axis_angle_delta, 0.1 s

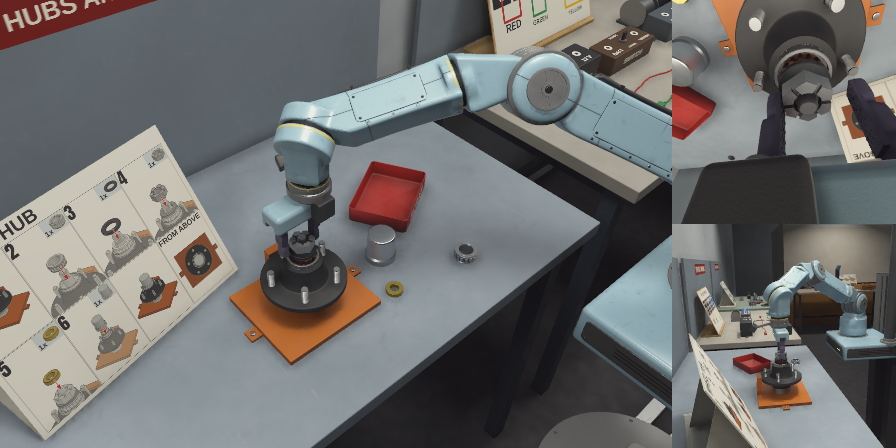R 523 502 1020, -1 0 -100, -3 100 0, 50. Base. Camera -83 948 1755, 56 -46 -69, -64 -77 0

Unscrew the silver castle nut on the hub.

rotation: 0.00 0.00 -1.00 1.5
base: 0.0 0.0 0.0
